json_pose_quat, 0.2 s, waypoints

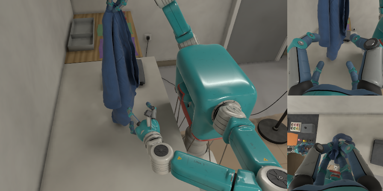R 442 -53 640, 51 28 -81, -51 -67 -55, 0, tips 0 -9 124, 9 0 125, 0 5 127, -10 0 124. L 380 216 350, 16 -97 -16, -66 -23 71, 82, tips 0 47 123, 48 0 123, 0 -48 123, -48 0 123. Base. Camera 444 737 946, -11 -72 -69, -99 15 0
{"right": {"position": [0.442, -0.053, 0.640], "rotation": [0.232, -0.891, 0.336, -0.200], "gripper": 0.000, "thumb": [0.000, -0.009, 0.124], "index": [0.009, 0.000, 0.125], "middle": [0.000, 0.005, 0.127], "ring": [-0.010, 0.000, 0.124]}, "left": {"position": [0.380, 0.216, 0.350], "rotation": [0.579, 0.728, -0.224, 0.291], "gripper": 0.082, "thumb": [0.000, 0.047, 0.123], "index": [0.048, 0.000, 0.123], "middle": [0.000, -0.048, 0.123], "ring": [-0.048, 0.000, 0.123]}, "base": [0.000, 0.000, 0.000]}

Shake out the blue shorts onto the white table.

{"right": {"rotation": [0.216, -0.908, 0.286, -0.216], "thumb": [0.000, 0.022, 0.100], "index": [-0.034, 0.000, 0.083], "middle": [0.000, -0.040, 0.081], "ring": [0.029, 0.000, 0.087]}, "left": {"position": [0.383, 0.215, 0.350], "rotation": [0.587, 0.723, -0.224, 0.289], "index": [0.047, 0.000, 0.124]}}
